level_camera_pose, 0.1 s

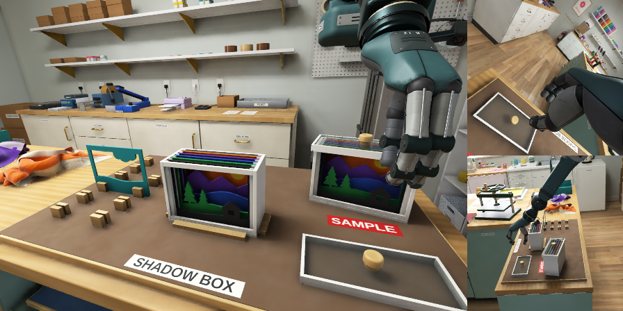R 173 96 223, -6 100 -6, -30 -7 -95, 44, tips 15 17 125, 21 76 125, 4 76 125. Base. Camera 263, -1 34 94, 100 3 0
R543524306494600494470493405044t500500500i500500500m500500500 B500500500

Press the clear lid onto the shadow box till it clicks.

R543525306494600494470493405044t500499500
